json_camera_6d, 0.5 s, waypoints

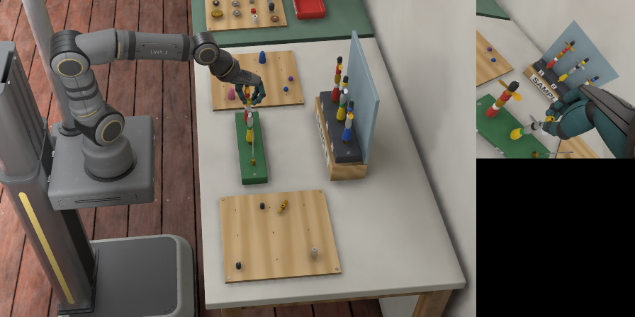R 30 -154 1625, 3 67 74, 100 -7 3, 9, tips 13 28 104, 20 48 106, 6 51 105. Base. Camera 1286, -3 -67 -74
{"arm": {"position": [0.030, -0.154, 1.625], "rotation": [-0.077, -0.737, 0.671, 0.997, -0.075, 0.032], "gripper": 0.009, "thumb": [0.013, 0.028, 0.104], "index": [0.020, 0.048, 0.106], "middle": [0.006, 0.051, 0.105]}, "base": [0.000, 0.000, 0.000]}

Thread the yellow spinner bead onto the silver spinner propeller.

{"arm": {"position": [0.030, -0.142, 1.638], "rotation": [-0.082, -0.740, 0.668, 0.996, -0.082, 0.030], "gripper": 0.000, "thumb": [0.013, 0.032, 0.104], "index": [0.020, 0.046, 0.105], "middle": [0.006, 0.049, 0.105]}, "base": [0.000, 0.000, 0.000]}
